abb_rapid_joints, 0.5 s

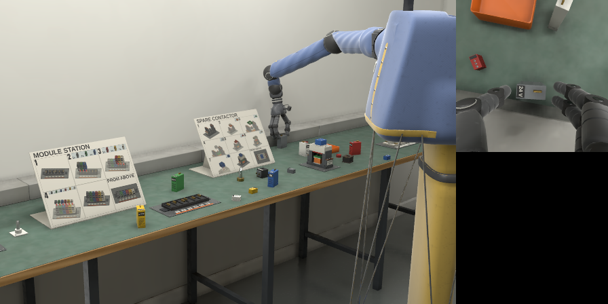R joints 86 77 -120 55 -72 22 17, 487 -970 80, -16 13 -98, 62 79 0, 80, tips 0 -52 177, 15 51 178, -15 51 178. Torso joints 887. Base. Camera 618 2420 853, 5 -97 -25, -100 -5 1
MoveAbsJ [86.1,76.8,-120.3,55.1,-72.3,21.8,17.4], vmax, fine, tool0;
g_MoveTo 80.5;
Set_thumb [0.0,-52.3,176.7];
Set_index [15.2,50.7,178.0];
Set_middle [-15.2,50.7,178.0];
Set_torso [886.9];
Set_base [0.0,0.0,0.0];

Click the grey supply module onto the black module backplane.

MoveAbsJ [82.9,75.9,-119.9,54.3,-69.4,22.9,18.4], vmax, fine, tool0;
g_MoveTo 63.5;
Set_thumb [0.0,-43.0,176.7];
Set_index [15.2,41.6,178.0];
Set_middle [-15.2,41.6,178.0];
Set_base [-0.1,0.0,0.0];
